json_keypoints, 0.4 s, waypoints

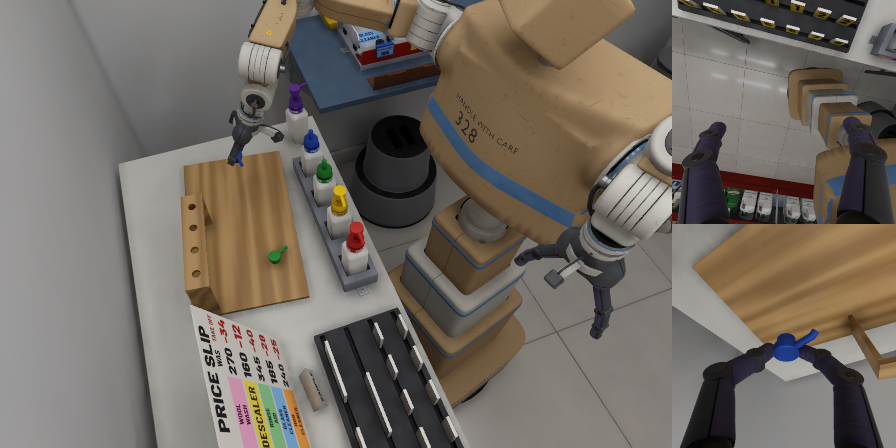R 451 -450 990, 24 -29 -92, 78 63 0, 21, tips 0 -17 145, 0 21 145. L 248 289 1205, 0 0 -100, 0 -100 0, 126, tips 0 75 146, 0 -74 147. Base. Camera 717 364 1876, -32 -46 -83, -82 57 0
{"right": {"points": [422.1, -414.3, 1100.5, 435.1, -462.5, 989.4, 467.3, -436.6, 989.6], "thumb": [0.0, -16.7, 144.9], "index": [0.0, 21.3, 145.5]}, "left": {"points": [248.2, 288.8, 1325.5, 248.0, 215.7, 1205.5, 248.0, 361.8, 1205.4], "thumb": [0.0, 74.6, 146.0], "index": [0.0, -74.0, 146.6]}, "base": [0.0, 0.0, 0.000]}

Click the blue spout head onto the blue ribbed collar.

{"right": {"points": [305.7, -348.3, 1185.2, 314.6, -394.9, 1074.1, 338.4, -382.3, 1074.0], "thumb": [0.0, 18.8, 122.4], "index": [0.0, -29.3, 110.2]}, "left": {"points": [247.9, 290.0, 1325.5, 247.9, 216.8, 1205.6, 247.9, 362.9, 1205.4]}, "base": [-0.1, 0.0, 0.000]}
